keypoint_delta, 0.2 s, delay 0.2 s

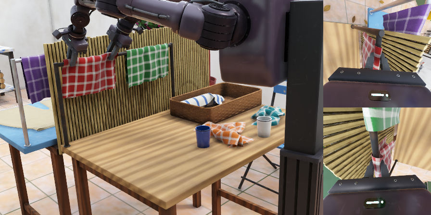R -237 241 1582, -53 82 20, 58 52 -63, 18. L -373 237 1453, -36 85 39, -58 -53 63, 18. Camera 583, -2 29 96, 100 5 0

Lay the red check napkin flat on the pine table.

R503490499501501498495496504 L503492497501501498496497504
